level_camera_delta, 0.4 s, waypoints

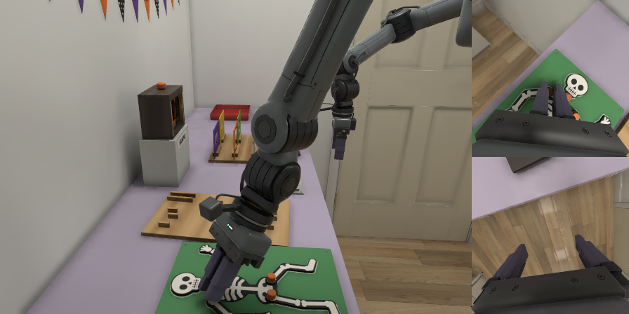R 345 419 1094, -1 100 -1, 19 1 98, 94. L -41 402 432, -47 85 -25, -47 0 88, 14. Base. Camera 441, 0 37 93, 100 1 0

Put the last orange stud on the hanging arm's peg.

L500505500500500500486 B500500500
